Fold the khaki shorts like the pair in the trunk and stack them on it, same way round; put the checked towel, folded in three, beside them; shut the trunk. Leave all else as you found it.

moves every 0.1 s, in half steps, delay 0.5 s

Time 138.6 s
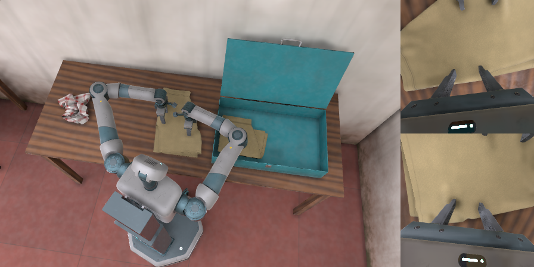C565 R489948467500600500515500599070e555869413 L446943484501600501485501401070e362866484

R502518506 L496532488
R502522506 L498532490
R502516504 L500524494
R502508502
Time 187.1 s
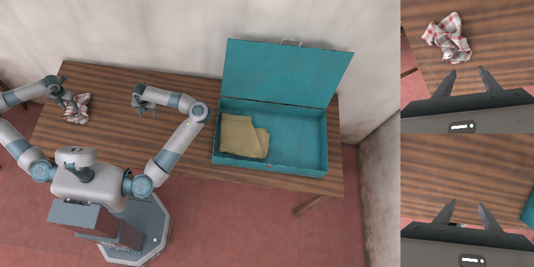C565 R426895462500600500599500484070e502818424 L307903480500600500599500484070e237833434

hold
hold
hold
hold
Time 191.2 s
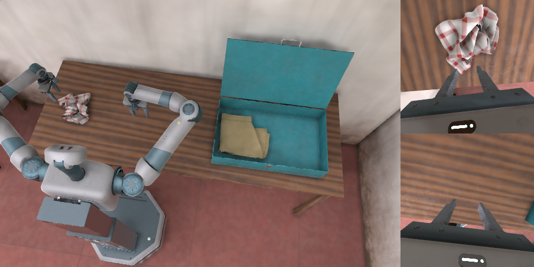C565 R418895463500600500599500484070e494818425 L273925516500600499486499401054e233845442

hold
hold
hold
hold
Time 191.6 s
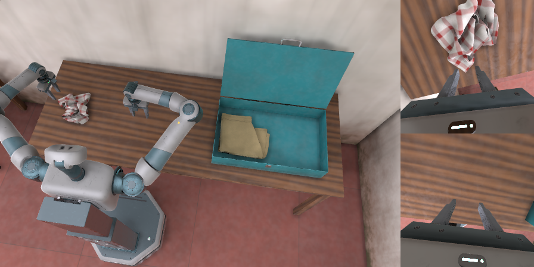C565 R418895463500600500599500484070e494818425 L271927520500600500470500405051e235847443

hold
hold
L500496496
hold
hold
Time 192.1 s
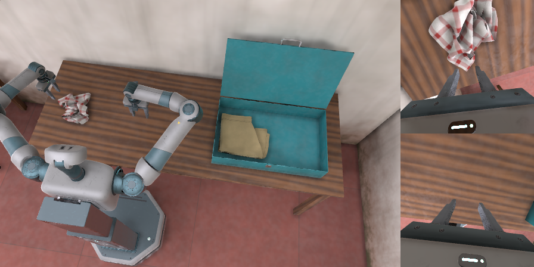C565 R418895463500600500599500484070e494818425 L270928521500600500467500406051e235847444

hold
L498516502500498500496e508502506
L494534506500496500492
L492548508500494500500
L492552508500494500497
L494548508502494500500
L494546504502494500496
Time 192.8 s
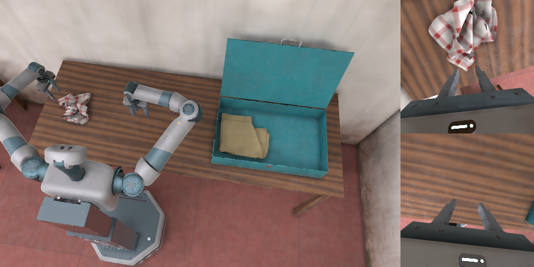C565 R418895463500600500599500484070e494818425 L269928521500600500467500406049e235847444

L496540504502494500500
L498538500500494500500
L500534500
L500532498
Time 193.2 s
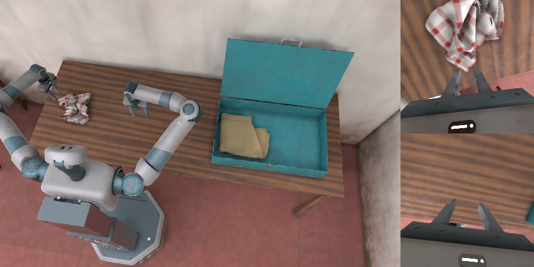C565 R418895463500600500599500484070e494818425 L268937523500600499470499405040e237851445

L500528498
L502526498
L502524498
L502522498
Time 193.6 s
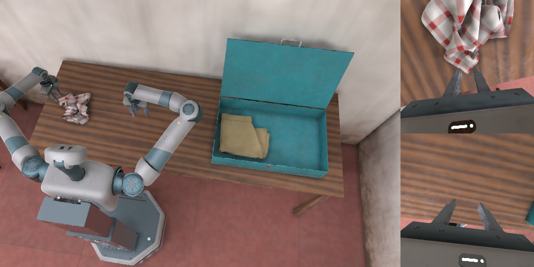C565 R418895463500600500599500484070e494818425 L267943523500600500473500404036e238854446

L502518498e510508508
L502516498e510506508
L502510498e510500508
Le508500506
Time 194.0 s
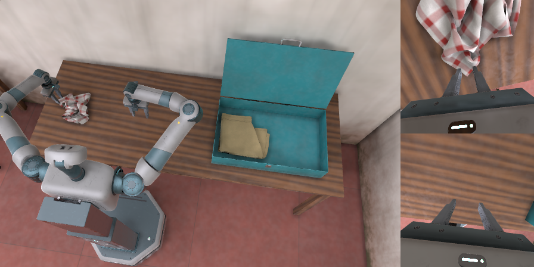C565 R418895463500600500599500484070e494818425 L267949523500600500473500404036e238857447

hold
hold
hold
hold
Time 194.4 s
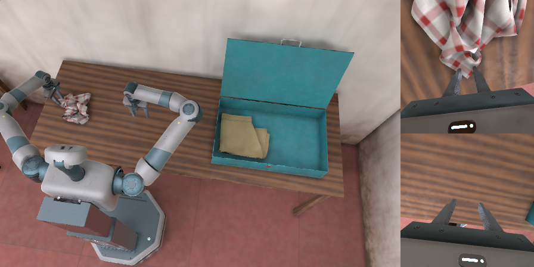C565 R418895463500600500599500484070e494818425 L267951524500600500473500404035e239857447

L500504498500500502494
hold
L500504496
L500504496500500500500
L500504496500500500496
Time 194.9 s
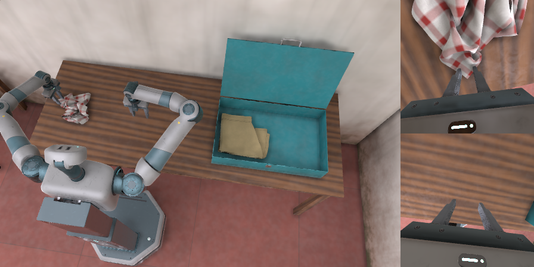C565 R418895463500600500599500484070e494818425 L267951524500600500473500404036e239857447

hold
hold
hold
L500504496500500500495
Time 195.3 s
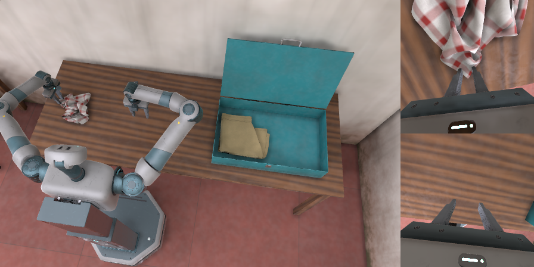C565 R418895463500600500599500484070e494818425 L267951524500600500473500404030e239857447

hold
hold
hold
L500504496500500500495
hold
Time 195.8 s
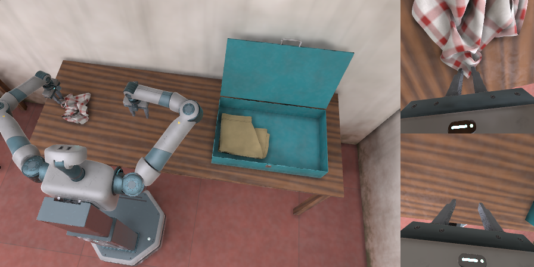C565 R418895463500600500599500484070e494818425 L267951524500600500473500404021e239857447

hold
hold
L500504496498500500496
hold
hold
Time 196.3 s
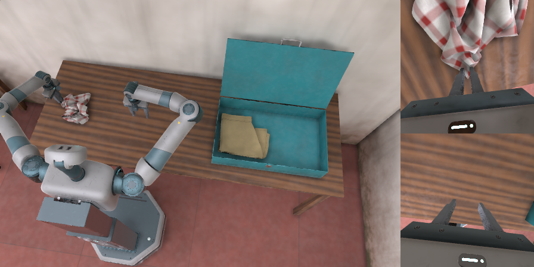C565 R418895463500600500599500484070e494818425 L267951524500600501473501404017e239857447

L500504496500500502500
L500504496500500502496
hold
hold
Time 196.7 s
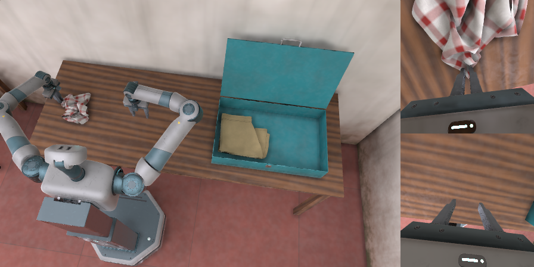C565 R418895463500600500599500484070e494818425 L268951524500600500473500404013e239857447

L498504496500500500497
hold
hold
hold
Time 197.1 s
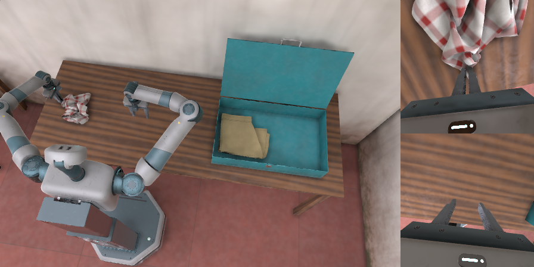C565 R418895463500600500599500484070e494818425 L268951524500600500473500404008e239857447

hold
hold
hold
hold
hold
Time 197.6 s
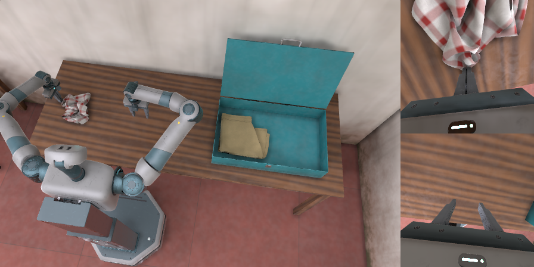C565 R419895463500600500599500484070e494818425 L268951524500600500473500404002e239857447

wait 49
R502494498504496502500 L504478494498498498500
R504488498506494504500 L508452492498496494500
R506482498510490504500 L514428490498494492500
R508480498512490506500 L518416488498494492495
R508478498514488506500 L520416485498494490500
R510476498514488508500 L520416485498494490500
R508480500512490506500 L518434488
L512458492498496496500
hold
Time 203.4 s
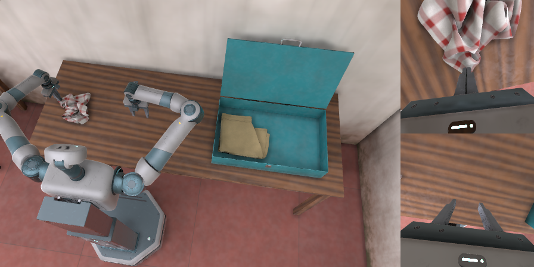C565 R419893463498600503599502488070e497818423 L269944523503600499475500403000e237854445

L502496498
hold
hold
hold
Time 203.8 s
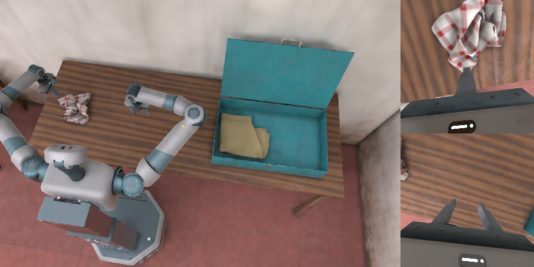C565 R420890463494599510600506495070e501818419 L272932521508600499478501402000e235850443

hold
hold
hold
hold
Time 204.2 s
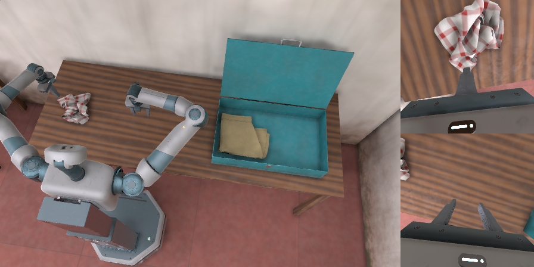C565 R420890464494599511600506495070e501818419 L272931521508600498479500402000e235850444

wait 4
R502498498
hold
L500500498500500502515
L500504500502500504500
L498510502502500506515
L498516502502500506500
L498520502502500508514
L498522502502502508500
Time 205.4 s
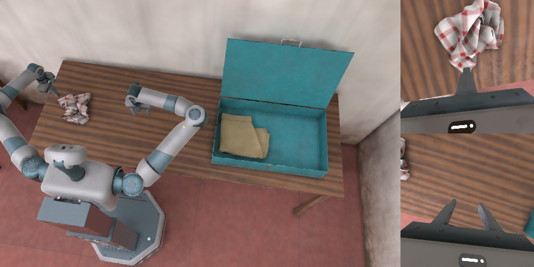C565 R420890464494599511600506495070e501818419 L272931521508600498479500402014e235850444

L498522502502502508515
L498524502502502508500
L498524500
L500528500
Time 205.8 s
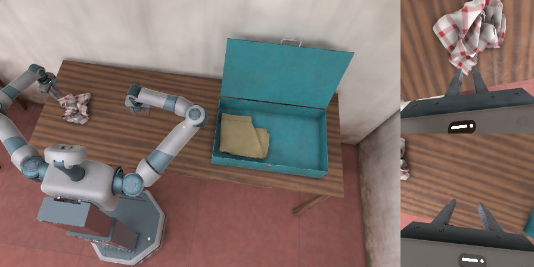C565 R420890464494599511600506495070e501818419 L271934522505600499479500402043e236851444

L500530498
L500532498
L500534498
L502536498
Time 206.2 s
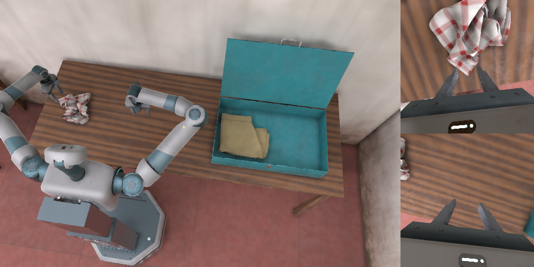C565 R420890464494599511600506495070e501818419 L271938522501600500478500402058e237852445

L502540498
L502542498
L502536498e514512512
Le510508508
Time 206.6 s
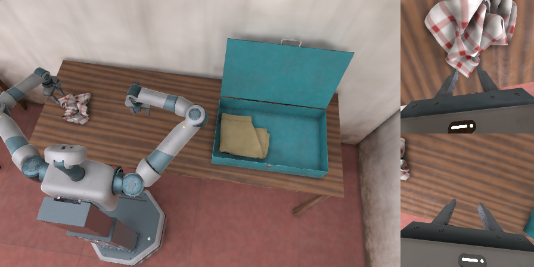C565 R420890464494599511600506495070e501818419 L271944522500600500478500402058e238855446

hold
hold
L500504498
hold
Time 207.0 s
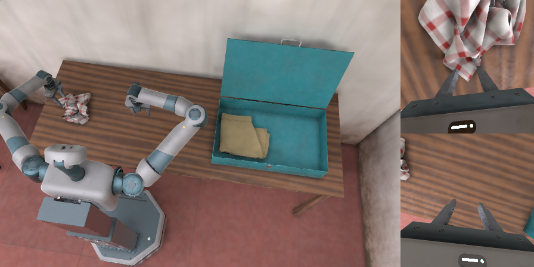C565 R420890464494599511600506495070e501818419 L271951522500600500478500402058e239858447

L500504496500500500492
hold
L500504496500500500503
hold
L500504498500498500492
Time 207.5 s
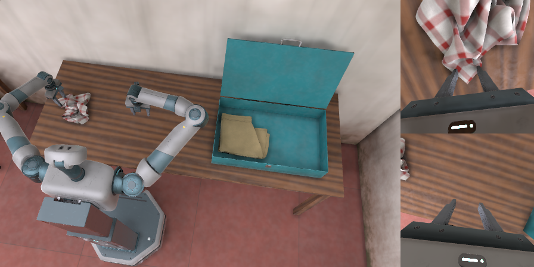C565 R420890464494599511600506495070e501818419 L271951522500600500478500402058e239858447

hold
hold
L500504496500500502503
L500504496500500502497
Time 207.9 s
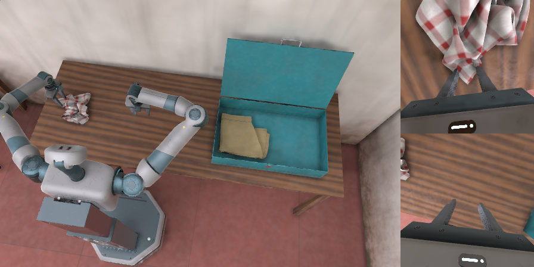C565 R420890464494599511600506495070e501818419 L271951522500600500478500402053e239858447

hold
L500504496500500500500
hold
hold
hold
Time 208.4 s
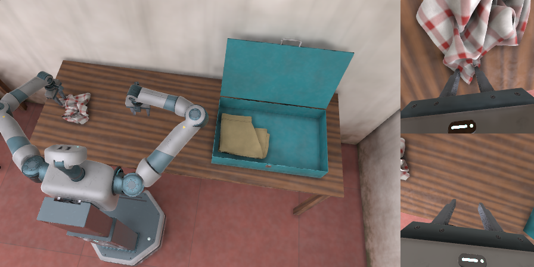C565 R420890464494599511600506495070e501818419 L271951522500600500479500402045e239858447

L500504496500500500494
hold
L500504498500500500495
hold
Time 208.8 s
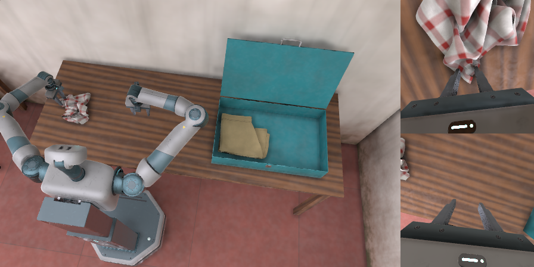C565 R420890464494599511600506495070e501818419 L271951522500600500479500402043e239858447

L500504498500500500495
hold
L498504496500500500495
hold
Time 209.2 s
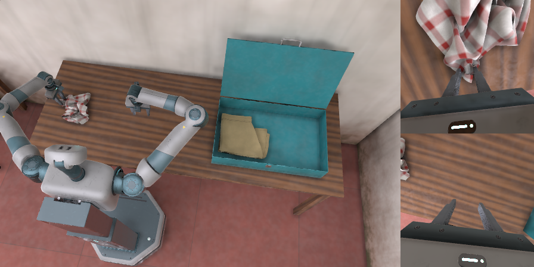C565 R420890464494599511600506495070e501818419 L271951522500600500479500402032e239858447

L498504496500500500495
hold
L500504496500500500495
hold
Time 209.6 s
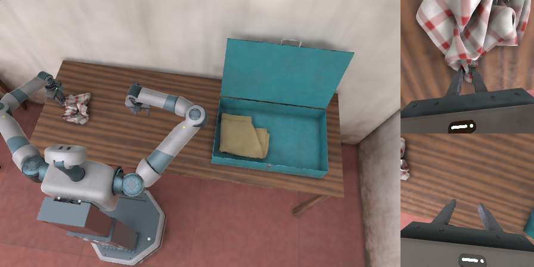C565 R420890464494599511600506495070e501818419 L271951522500600500479500402023e239858447

L500504496500500500495
hold
L500504498500500500496
hold
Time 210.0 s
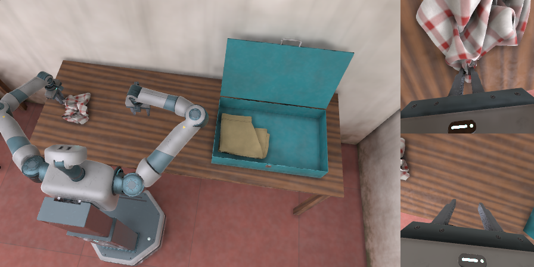C565 R420890464494599511600506495070e501818419 L271951522500600500479500402014e239858447

hold
hold
hold
hold
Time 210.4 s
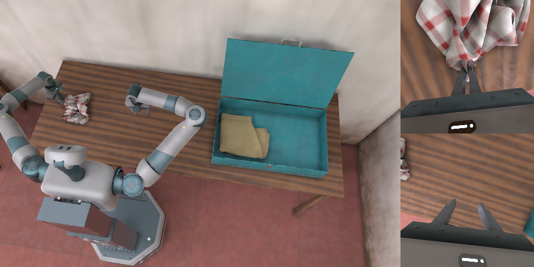C565 R420890464494599511600506495070e501818419 L271951522500600500479500402008e239858447

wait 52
L500498496
L502490496
L504480494500500498500
L506472494
L506464494498498496500
L506462494498498496500
L508460494498498496500
L508460494500500496500
